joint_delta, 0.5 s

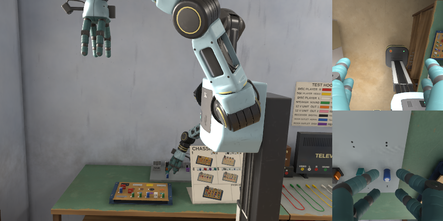R joints -54 46 30 71 100 -39 -152, 185 -631 69, 41 0 -91, 2 100 0, 25, tips 18 -21 131, 19 21 131, -19 20 131, -19 -20 131. L joints 155 14 -140 56 -28 111 -66, 460 181 730, 0 0 -100, 0 -100 0, 112, tips 19 66 131, 19 -66 131, -19 -66 131, -19 66 131. Torso joints 856. Base. Camera 296 959 702, -4 -99 -17, -100 3 3

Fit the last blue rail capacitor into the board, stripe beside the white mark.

R528516478488489502521500t500500500i500500500m500500500r500500500 L500500500499500500500500 B500500500
